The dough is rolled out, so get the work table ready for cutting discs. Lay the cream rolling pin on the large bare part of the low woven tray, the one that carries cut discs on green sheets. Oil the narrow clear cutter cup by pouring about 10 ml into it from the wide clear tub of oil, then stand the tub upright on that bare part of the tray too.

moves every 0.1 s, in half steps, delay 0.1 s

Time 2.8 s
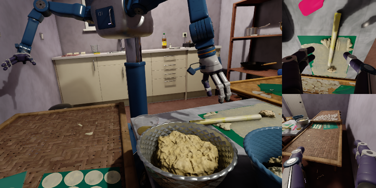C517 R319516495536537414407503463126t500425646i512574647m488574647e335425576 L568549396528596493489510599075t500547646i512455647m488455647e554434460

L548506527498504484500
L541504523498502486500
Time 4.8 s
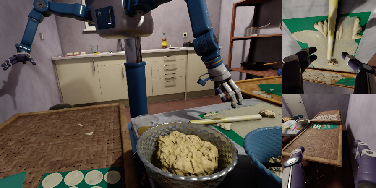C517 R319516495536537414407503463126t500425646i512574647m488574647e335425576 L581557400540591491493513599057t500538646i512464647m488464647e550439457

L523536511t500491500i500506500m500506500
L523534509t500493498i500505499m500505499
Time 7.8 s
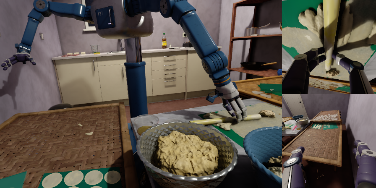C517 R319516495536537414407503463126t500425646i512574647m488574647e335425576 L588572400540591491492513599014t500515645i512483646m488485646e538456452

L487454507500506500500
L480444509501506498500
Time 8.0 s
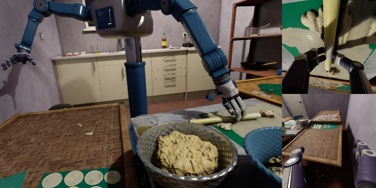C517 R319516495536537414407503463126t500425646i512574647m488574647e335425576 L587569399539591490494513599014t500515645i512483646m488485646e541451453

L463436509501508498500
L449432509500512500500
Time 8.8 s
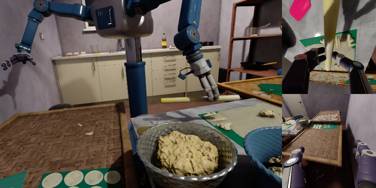C517 R319516495536537414407503463126t500425646i512574647m488574647e335425576 L556547398537591482515513598014t500515645i512483646m488485646e557432463

L406464520500522500500
L405470522502522500500
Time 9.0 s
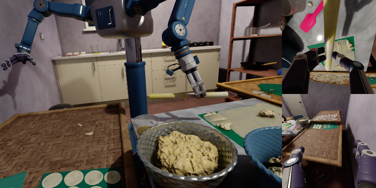C517 R319516495536537414407503463126t500425646i512574647m488574647e335425576 L544543398536591479523514596014t500515645i512483646m488485646e554428461

L403478523502524501500
L398486522500526502500
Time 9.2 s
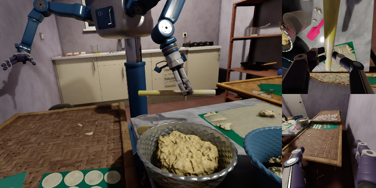C517 R319516495535537414407503463126t500425646i512574647m488574647e335425576 L533541400534591476532513594014t500515645i512483646m488485646e545423456

L403494523500526502500
L399500526502526501500
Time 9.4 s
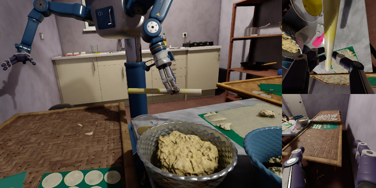C517 R319516495535537414407503463126t500425646i512574647m488574647e335425576 L521540401531591472541514590014t500515645i512483646m488485646e534418453

L400506529502528501500
L400510529500530500500
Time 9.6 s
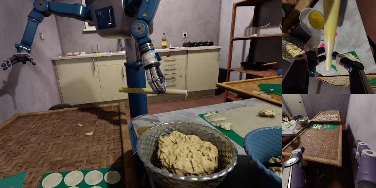C517 R319516495535537414407503463126t500425646i512574647m488574647e335425576 L509540403529591470550513586014t500515645i512483646m488485646e521415450

L401516531500530500500
L405524532500532502500
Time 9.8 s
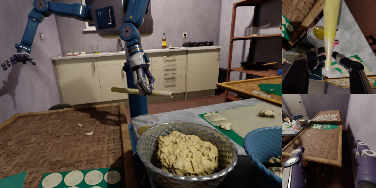C517 R319516495535537414407503463126t500425646i512574647m488574647e335425576 L497542406525591466559513579014t500515645i512483646m488485646e506413449

L407532534500534502500
L410536535500534502500
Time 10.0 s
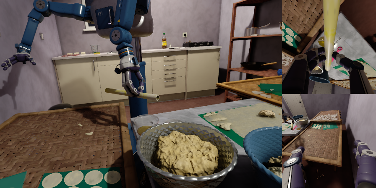C517 R319516495535537414407503463126t500425646i512574647m488574647e335425576 L486545409521591464569513572014t500515645i512483646m488485646e493414449

L416538534500534502500
L423540532500534502500
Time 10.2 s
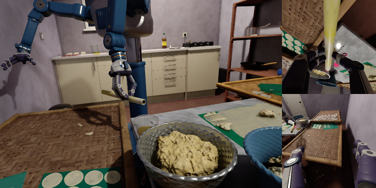C517 R319516495535537414407503463126t500425646i512574647m488574647e335425576 L476549413516591462577512562014t500515645i512483646m488485646e481417451

L432544532500530502500
L438544530500528502500
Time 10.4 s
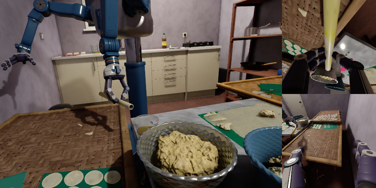C517 R319516495535537414407503463126t500425646i512574647m488574647e335425576 L467554416511591460584512552014t500515645i512483646m488485646e472421454

L447544526500526502500
L454546522500524502500
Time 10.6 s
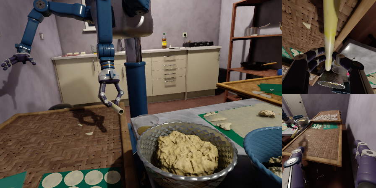C517 R319516495536537414407503463126t500425646i512574647m488574647e335425576 L460559418507591460589512544014t500515645i512483646m488485646e465426456

L462546520499520502500
L471544518498516500500
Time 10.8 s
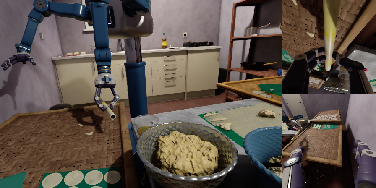C517 R319516495536537414407503463126t500425646i512574647m488574647e335425576 L454564420504591459592512536014t500515645i512483646m488485646e461431458

L481542515500512500500
L487542514500510502500
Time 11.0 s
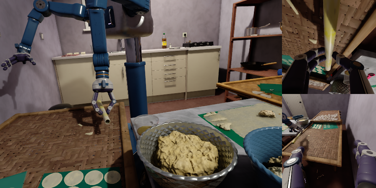C517 R319516495536537414407503463126t500425646i512574647m488574647e335425576 L451569421502591459594512531014t500515645i512483646m488485646e459436459

L495538512500508502500
L500532508
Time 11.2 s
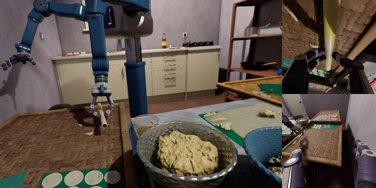C517 R319516495536537414407503463126t500425646i512574647m488574647e335425576 L449574422499591459595513528014t500515645i512483646m488485646e458441459

L504526507498504500500
L504520507
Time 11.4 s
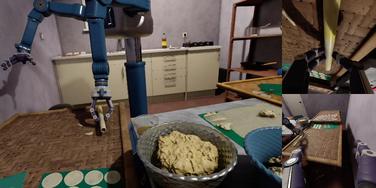C517 R319516495536537414407503463126t500425646i512574647m488574647e335425576 L448578423499591459596513527014t500515645i512483646m488485646e458444459

L506514507
L505510505500502500500
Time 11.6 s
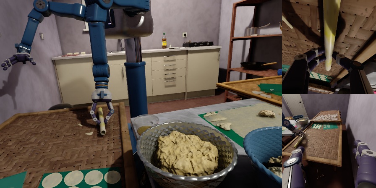C517 R319516495536537414407503463126t500425646i512574647m488574647e335425576 L448580423498591459596513525014t500515645i512483646m488485646e458446460

hold
hold
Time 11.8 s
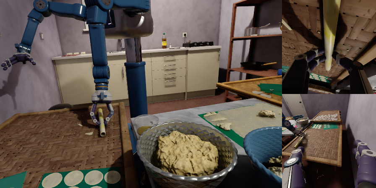C517 R319516495536537414407503463126t500425646i512574647m488574647e335425576 L447582423498591459596513525014t500515645i512483646m488485646e458447460

hold
hold
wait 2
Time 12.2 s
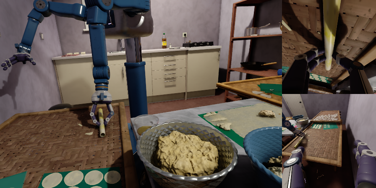C517 R319516495536537414407503463126t500425646i512574647m488574647e335425576 L447582423498591459596514525015t500516645i512483646m488485646e458447460

hold
L507498504t500491496i500509497m500507497
Lt500501500i500501500m500501500
L507496504500500498500t500502500i500498500m500498500
Lt500503500i500496500m500496500
